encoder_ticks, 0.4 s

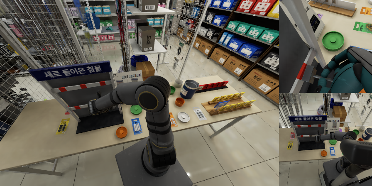R joints 18 18 55 121 -63 56 -157, 467 126 212, 73 21 -65, -21 -84 -50, 0, tips 15 29 91, 17 42 92, 5 38 54. Torso joints 572. Base. Camera 10 122 764, 61 -32 -73, -46 -89 0
2257,2257,2679,3424,1329,2683,260,0,15,29,91,17,42,92,5,38,54,572,0,0,2048

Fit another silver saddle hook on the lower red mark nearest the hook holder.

2241,2304,2660,3371,1338,2723,257,0,16,33,89,17,38,89,5,38,54,572,0,0,2048
